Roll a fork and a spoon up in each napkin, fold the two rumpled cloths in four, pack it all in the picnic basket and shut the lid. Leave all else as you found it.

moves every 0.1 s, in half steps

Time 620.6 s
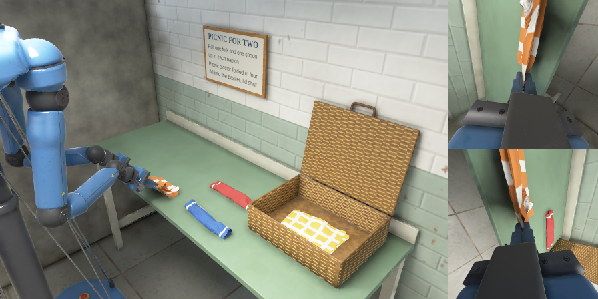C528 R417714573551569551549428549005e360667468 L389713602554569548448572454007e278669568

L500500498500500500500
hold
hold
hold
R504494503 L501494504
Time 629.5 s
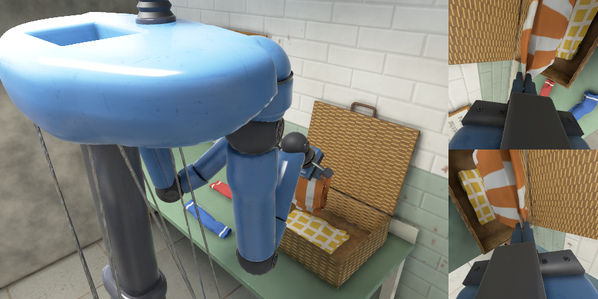C528 R574655495547574548552433553005e517656408 L546655525550574544444567451007e453655482

B504483500
B503490500
B501496500
hold
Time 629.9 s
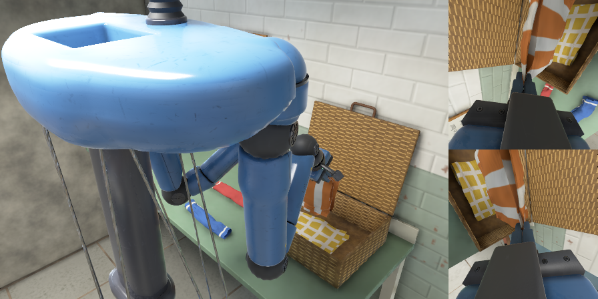C528 R580655491547574548553433553005e521656405 L552655521550574545444567451007e457655479

hold
hold
hold
hold
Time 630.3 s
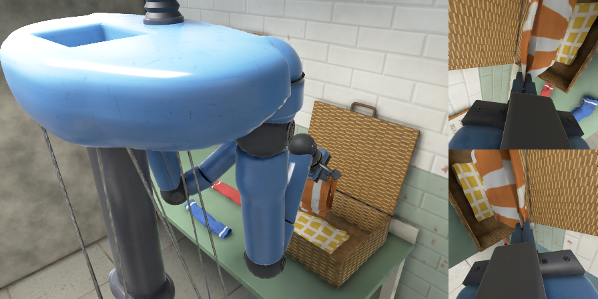C528 R579655492547574547552433553005e521656405 L550655522550574544444567450007e457655479

hold
hold
hold
hold
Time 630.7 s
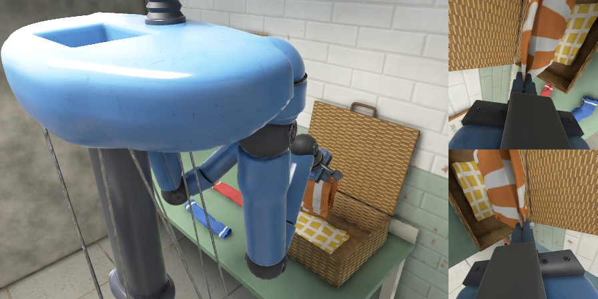C528 R579655491547574548552433553005e521656405 L551655521550574544444567451007e457655479

hold
hold
hold
hold
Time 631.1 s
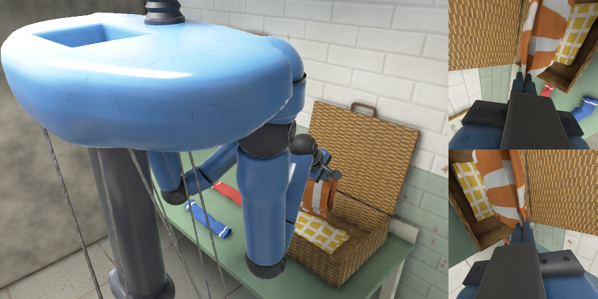C528 R579655492547574548552433553005e521656405 L551655521550574544444567451007e457655479

hold
hold
hold
hold
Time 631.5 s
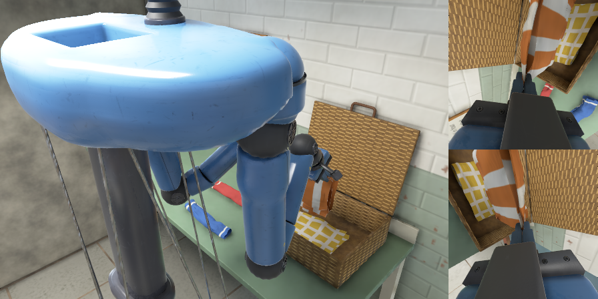C528 R579655492547574548552433553005e521656405 L551655521550574544444567451007e457655479

hold
hold
hold
hold
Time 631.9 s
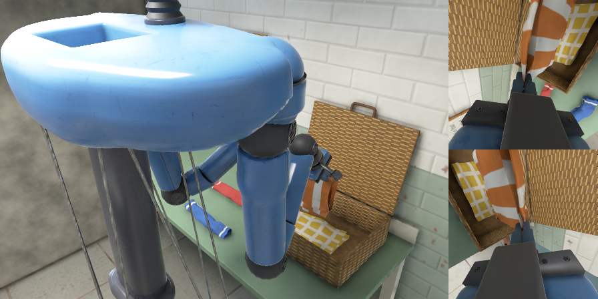C528 R579655492547574548552433553005e521656405 L551655521550574544444567451007e457655479

hold
hold
R504500503 L506500503
R511502508 L511502508
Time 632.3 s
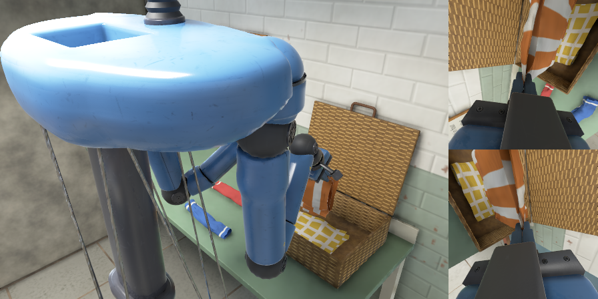C528 R579655492547574548552433553005e521656405 L551655521550574544444567451007e458655479

R522504513498500502500 L520504513498500502500
R530506519 L529508520
R537510524498500502500 L539508526498500502500
R543510526497502504500 L544510529497500504500
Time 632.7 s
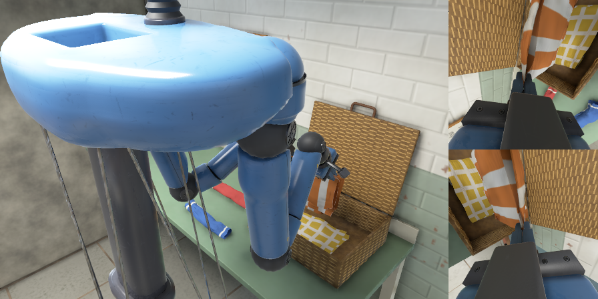C528 R587657497546576546553435554005e525655410 L559657527549576543443565449007e463654481

R545510527 L544510529
R542510528498500502500 L544510529498498502500
R543508526498500502500 L542508528498498502500
R543508526498500502500 L542508528498500502500
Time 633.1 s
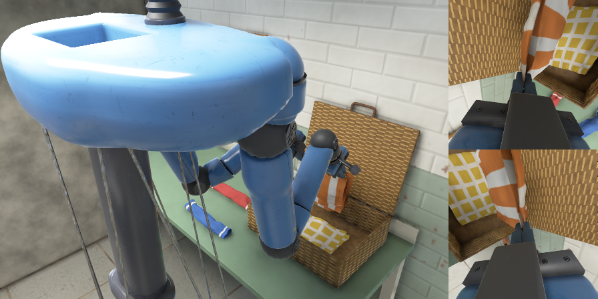C528 R597659503545577545555437555005e531653418 L569659533547577542443563448007e473651485

R541512526498500502500 L542510528497500504500
R538514528497500504500 L542514528497500504500
R536520528495500503500 L538520528497500504500
R535526525495500503500 L534526527497500504500
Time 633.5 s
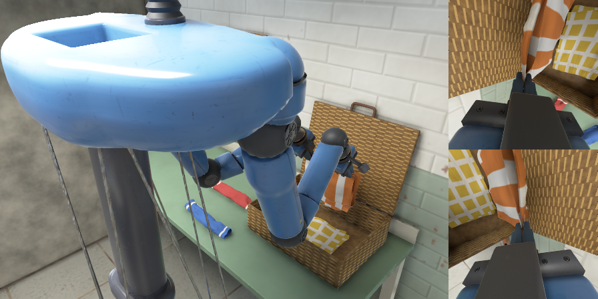C528 R604663509543579543556439556005e537650424 L577663539545579541441561447007e481647489

R531530525495500503500 L530530527495500503500
R526534526495500505500 L527534524495500503500
R526538526495500505500 L525536526495500505500
R527538524495500503500 L526538526495500505500
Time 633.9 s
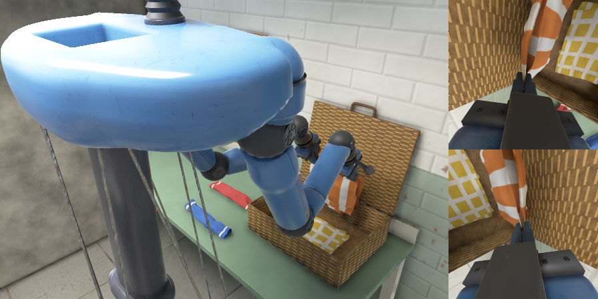C528 R612672515540583540558444559005e542647430 L584671546542583538439556445007e488643493

R525538522495500503500 L525540524495500505500
R521540519495500505500 L521542519495500505500
R516544514495500505500 L516542514495500503500
R509546509495500503500 L507544507497500504500
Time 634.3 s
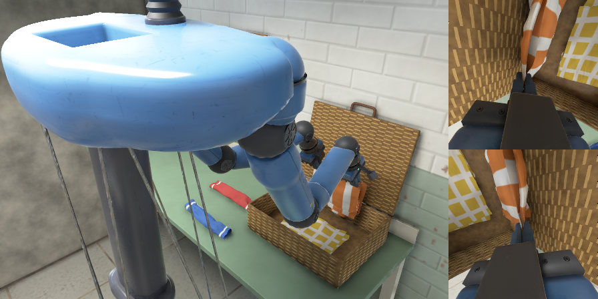C528 R616682519537585537560448561005e546643435 L589681550539585535437552443007e493638497

R496546497495500505500 L496548497495500505500
R486544488495500505500 L487546490495500505500
R479542481493500507500 L479540481495500507500
R472540474493500509500 L472538474493500509500
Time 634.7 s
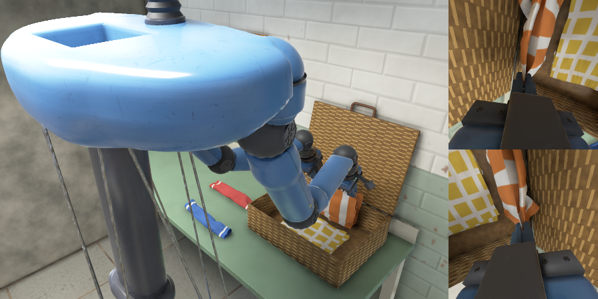C528 R613691517533589533563454563005e546643434 L586691547534589531434546441007e493638497

R468538469490500511500 L468536469491500509500
R466534469490500511500 L466536467490500511500
R464534468491500509500 L466534469490500511500
R464536466489500508500 L466536469490500511500
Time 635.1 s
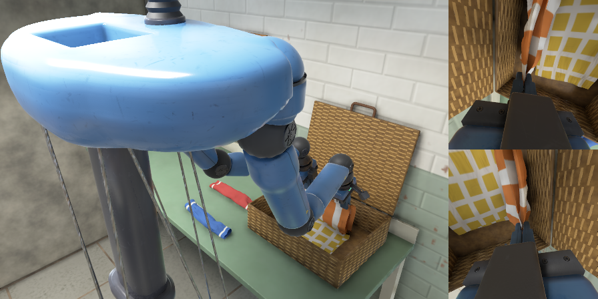C528 R607699511527592527565461565005e543646431 L579699541528592526431538438007e489641495

R466534467488500510500 L466536467490500511500
R468536469488500512500 L466536467490500511500
R468538469488500512500 L466536469488500512500
R466538467488500512500 L468538469488500512500
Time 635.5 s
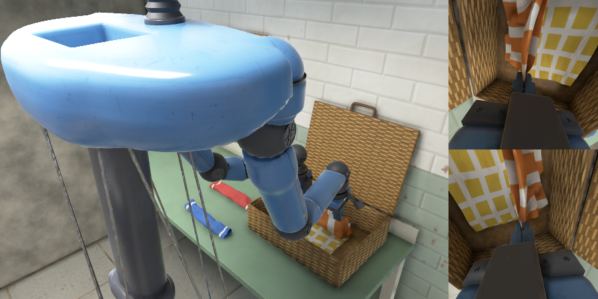C528 R598708502518597518568474568005e540648428 L571708533519597517428526435007e486643493

R466538469488500512500 L466538469488500512500
R468536469488500512500 L466538469488500512500
R466536469488500512500 L466536469488500514500
R464534466488500512500 L464534466488500514500
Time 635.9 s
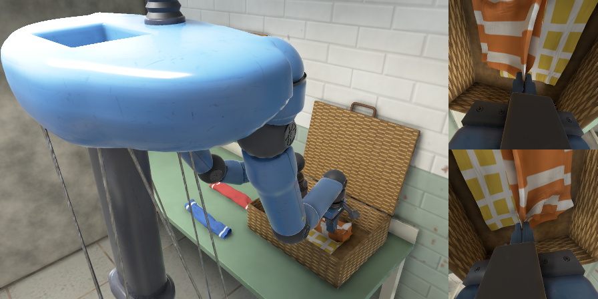C528 R591716496509599509570487570005e539649426 L564716526509599508426513433007e485644492

R465534465486500514500 L464532466488500514500
R464532466486500514500 L464532466488500514500
R468526469488500512500 L468526469488500512500
R474522474488500510500 L472522474490500513500
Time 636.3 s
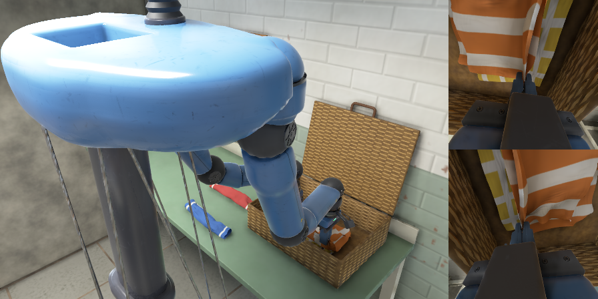C528 R584723488500600500571501571005e538650425 L556723519499600500426499433007e484645491

R481516481491500509500 L481516481493500509500
R487508490495500505500 L488510488495500505500
R495504495
hold
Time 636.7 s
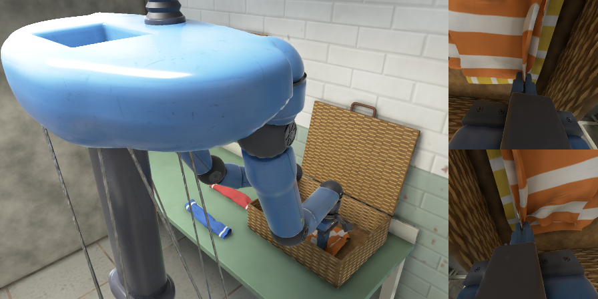C528 R582725486496600496571505571005e538650425 L554725517496600497426495433007e485645491

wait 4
L498500500
hold
hold
hold
R498498500500500500510 L500498502500500500505
R498498500500500500507
L498500500
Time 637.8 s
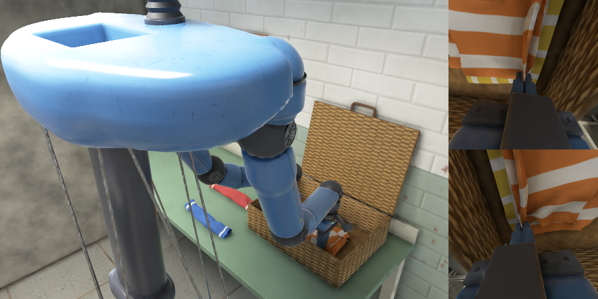C528 R581725486496600497571505571010e537650425 L554725517496600497426495433007e484645491

R500500498
hold
hold
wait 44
R500500500500500500511 L500498500500500500512
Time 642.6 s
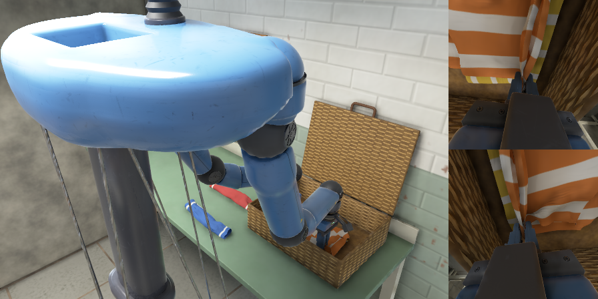C528 R581725486496600497571505571012e537650425 L554725517496600497426495433012e484645491

hold
hold
hold
hold
hold
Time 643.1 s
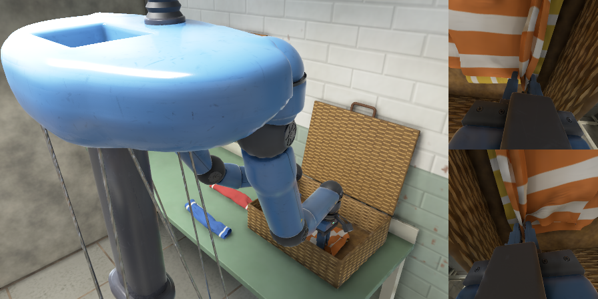C528 R582725486496600496571505571012e538650425 L554725517496600497426495433024e484645491

hold
hold
R500498500500500500512 L500500500500500500511
hold
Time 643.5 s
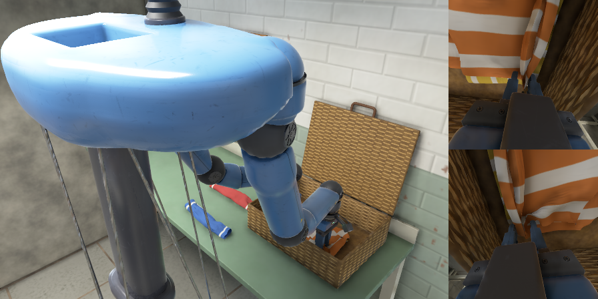C528 R582725486496600496571505571035e538650425 L554725517496600497426495433024e484645491

hold
hold
R498500500
hold
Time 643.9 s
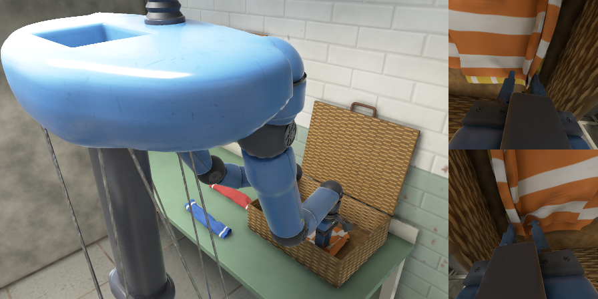C528 R582725486496600496571505571035e538650425 L554725517496600497426495433035e485645491

hold
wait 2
R497498495498500502500 L495498495498500502500
R491496493495500503500 L489496490495500503500
R485488490495500505500 L486488488493500505500
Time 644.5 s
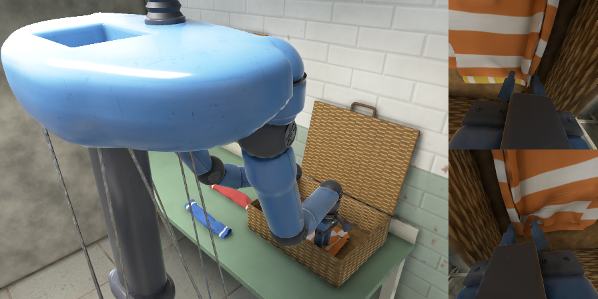C528 R581725485495600495571507570035e537650425 L553725516494600495426493433035e484645491

R482480487493500507500 L484480486493500505500
R484468486 L486470486495500505500
R488460488498500502500 L488460488
R491454493502500498500 L491454493503500496500
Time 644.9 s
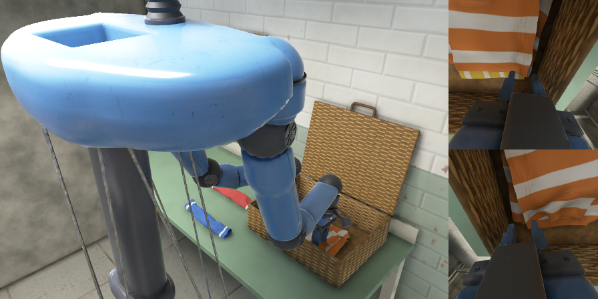C528 R577718483492599492570512570035e536651423 L550718513491599492426488434035e481647490

R496450497507500493500 L496450497507500493500
R500448500510500489500 L500448500510500489500
R502448502512500488500 L502448500512500488500
R502448502512500488500 L500450502512500488500
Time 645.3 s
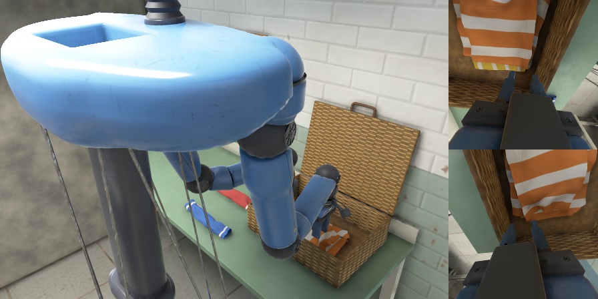C528 R577707483499600499571501571035e532653418 L549707513499600499426499433035e475650486

R502450502512500488500 L502450502512500486500
R502456502512500490500 L502456502510500487500
R502464500509500491500 L502464502509500491500
R502474500507500493500 L502474500507500493500
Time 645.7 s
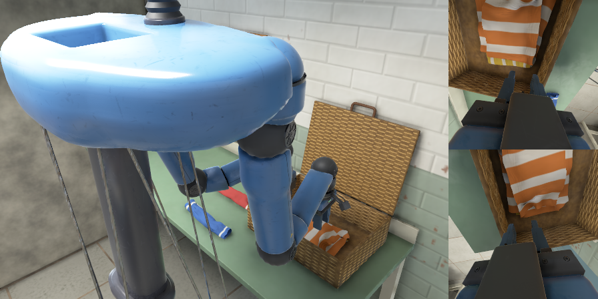C528 R577696483508599508570488570035e529654414 L550696513509599508426512434035e470652484

R502486500 L500486500
R500494502502500498500 L500494500502500498500
hold
R500500500
hold
L500498500 B500501500
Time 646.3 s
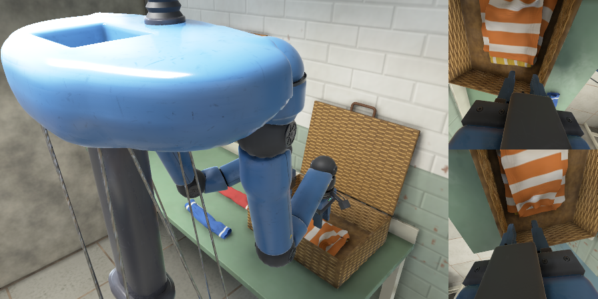C528 R577695483510599510570486570035e528654413 L550695513511599509426514434035e469652483

B500506500
B501516500
B503527501
B504536501
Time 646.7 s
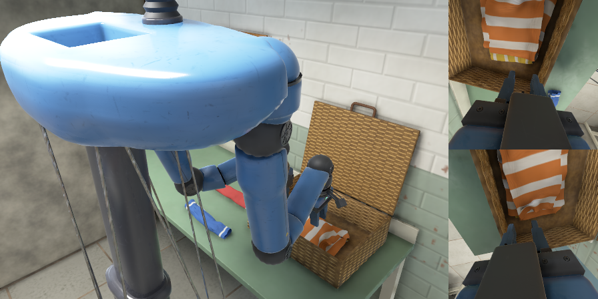C528 R574695487509599511570486570035e524654418 L547695517510599510426514434035e465652489

B504544501
B504551501
B505556501
B505558501
